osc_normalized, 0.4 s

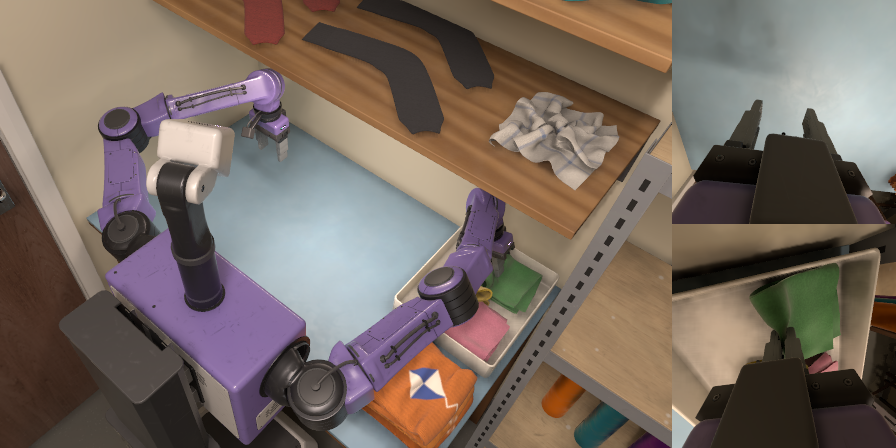R 684 -297 44, 8 -35 -93, -4 -94 35, 9. L 540 325 157, 6 0 -100, 0 -100 0, 59. Base. Camera -241 -493 1189, 51 39 -76, 64 -77 4

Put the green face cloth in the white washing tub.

[-0.003, 0.001, -0.015, 0.006, -0.005, 0.002, 0.88, 0.000, 0.000, 0.000, 0.000, 0.000, 0.000, -0.26, 0.000, 0.000, 0.000]
